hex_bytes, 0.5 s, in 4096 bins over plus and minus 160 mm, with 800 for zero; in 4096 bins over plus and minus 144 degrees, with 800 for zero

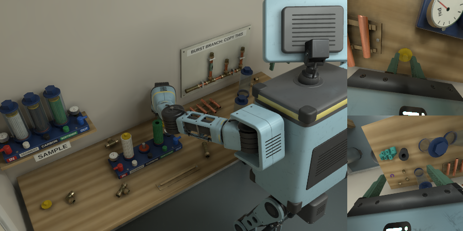R 532 921 1413, 0 100 -1, -85 -1 -53, 110. L -79 1153 1249, -1 100 -1, -85 -1 -53, 30. Base. Camera 1190, -1 67 75, 100 2 0

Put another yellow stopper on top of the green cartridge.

8008008008008008000007FE7FF877800800800FF0800800800
